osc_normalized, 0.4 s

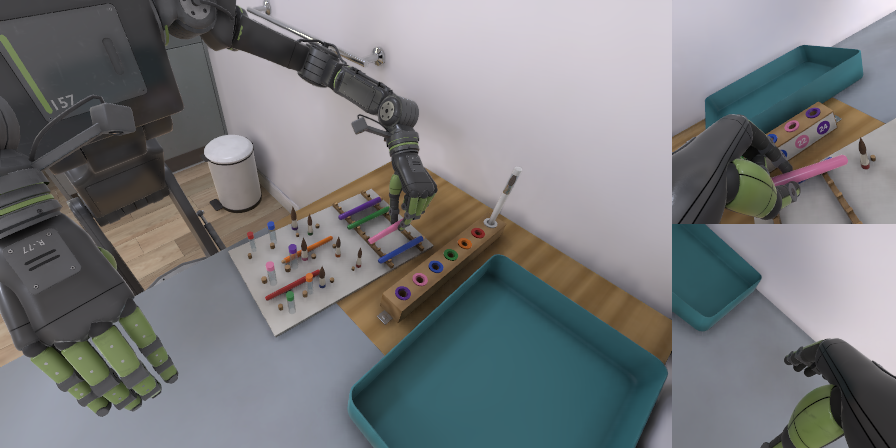R 524 -130 245, 0 0 -100, 100 0 0, 96, tips 15 -12 123, 21 106 124, 4 106 125, -13 107 122, -28 104 102. L 528 335 77, 12 -34 -93, -93 28 -23, 1, tips 15 -35 124, 16 -59 125, 7 -44 66, -10 -40 59, -22 -40 53. Base. Camera 769 -98 570, -48 49 -73, 70 71 2

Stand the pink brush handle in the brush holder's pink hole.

[0.000, 0.000, 0.000, 0.000, 0.000, 0.000, -1.00, 0.000, 0.000, 0.000, 0.000, 0.000, 0.000, 0.000, 0.000, 0.000, 0.000, 0.000, 0.000, 0.000, 0.000, 0.000, 0.078, -0.098, 0.134, 0.374, -0.176, -0.096, 1.00, 0.000, 0.000, 0.000, 0.000, 0.000, 0.000, 0.001, -0.004, -0.016, 0.000, -0.003, -0.008, -0.001, -0.003, -0.007, 0.000, 0.000, 0.000]
